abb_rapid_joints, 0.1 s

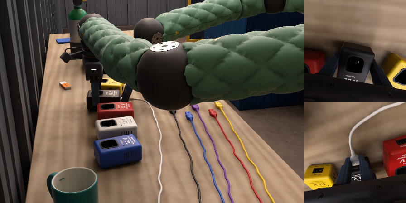R joints 85 11 -95 79 -106 66 -144, 892 185 31, 28 20 -94, -59 81 0, 18. L joints 78 33 -81 72 79 -89 -107, 963 235 32, 0 0 -100, 58 -81 0, 64. Torso joints 648. Camera 232 1052 479, 50 -77 -39, -84 -54 0
T_ROB_R: MoveAbsJ [84.5,10.7,-95.3,78.6,-106.3,65.6,-144.1], vmax, fine, tool0;
T_ROB_R: g_MoveTo 18.1;
T_ROB_L: MoveAbsJ [78.4,33.4,-81.5,71.8,79.5,-88.6,-106.6], vmax, fine, tool0;
T_ROB_L: g_MoveTo 64.4;
Set_torso [647.7];

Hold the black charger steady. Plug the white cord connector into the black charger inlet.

T_ROB_R: MoveAbsJ [84.4,10.6,-95.2,78.3,-107.1,64.7,-143.8], vmax, fine, tool0;
T_ROB_R: g_MoveTo 0.0;
T_ROB_L: MoveAbsJ [78.2,33.2,-81.3,71.9,80.3,-89.2,-106.8], vmax, fine, tool0;
T_ROB_L: g_MoveTo 54.6;
